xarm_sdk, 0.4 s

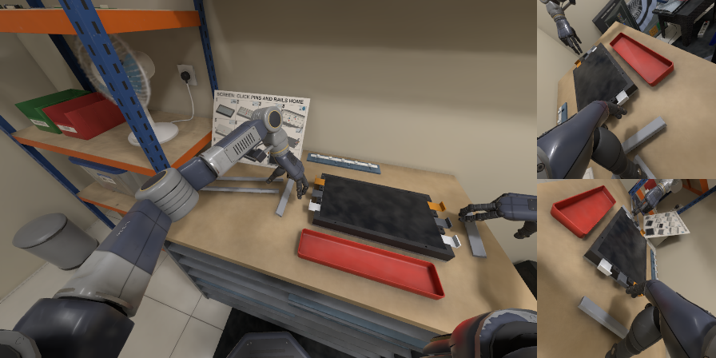R 378 -640 73, 22 -16 -96, 55 83 -1, 96, tips 15 -12 123, 24 105 124, 6 106 126, -10 40 66, -21 39 59. L 544 -74 75, 10 19 -98, 38 90 21, 96, tips 15 12 123, 24 -106 124, 6 -106 125, -10 -40 66, -21 -39 59. Base. Camera 117 -5 514, 73 -2 -68, -3 -100 0
right.set_servo_cartesian([377.6, -639.6, 72.8, -179.4, 15.7, 146.5])
right.set_gripper_position(850)
right.move_thumb(15.3, -12.4, 122.9)
right.move_index(23.9, 105.4, 124.4)
right.move_middle(6.0, 106.3, 125.6)
right.move_ring(-9.7, 40.0, 65.7)
right.move_little(-21.5, 39.1, 59.5)
left.set_servo_cartesian([543.9, -73.8, 75.4, 167.9, 1.3, 157.1])
left.set_gripper_position(850)
left.move_thumb(14.7, 12.3, 122.9)
left.move_index(23.6, -105.9, 124.2)
left.move_middle(6.3, -105.8, 125.1)
left.move_ring(-9.5, -39.8, 65.7)
left.move_little(-21.4, -38.6, 59.3)
base.move(0.0, 0.0, 0.0)

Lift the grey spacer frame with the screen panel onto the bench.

right.set_servo_cartesian([381.3, -630.5, 81.6, -180.8, 14.2, 147.0])
right.set_gripper_position(620)
right.move_thumb(15.4, 6.6, 124.6)
right.move_index(23.8, 88.6, 125.8)
right.move_middle(6.0, 90.4, 125.6)
right.move_little(-21.3, 39.1, 59.6)
left.set_servo_cartesian([544.5, -87.1, 84.7, 170.5, 1.6, 158.5])
left.set_gripper_position(590)
left.move_thumb(14.9, -9.2, 124.2)
left.move_index(23.5, -86.7, 125.5)
left.move_middle(6.2, -88.4, 125.1)
left.move_ring(-9.6, -40.6, 65.1)
left.move_little(-21.1, -38.6, 58.7)
